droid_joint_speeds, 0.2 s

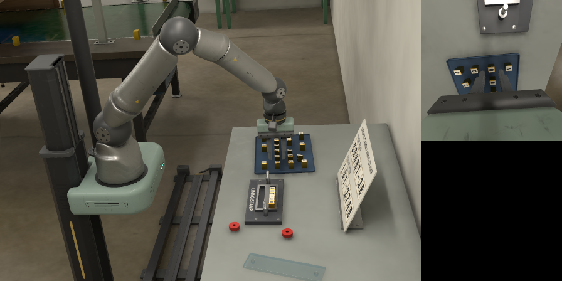R joints 17 36 38 108 -31 46 125, 520 100 49, 0 0 -100, -100 -4 0, 30. Torso joints 463. Base. Camera 596 -1552 977, -15 87 -46, 99 12 -9

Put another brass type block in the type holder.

[-0.07, 0.09, -0.11, 0.04, -0.08, -0.14, 0.05, 0.73, 0.000, 0.000, 0.000, 0.00]
